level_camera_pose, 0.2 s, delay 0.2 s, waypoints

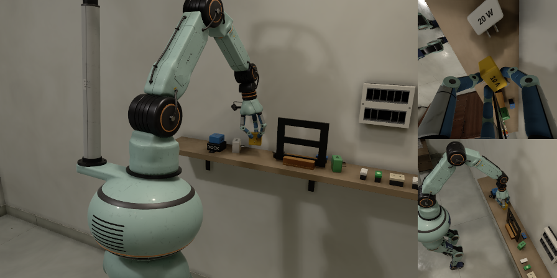R 186 436 1427, 17 99 -4, 95 -15 28, 30, tips 0 -16 146, 30 18 150, -15 11 146. Base. Camera 533, 0 30 95, 100 1 0
R546609607517599496595485528030t500500500i500500500m500500500 B500500500

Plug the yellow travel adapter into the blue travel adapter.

R516596624514599509549485586016t500502499i483490495m507505498
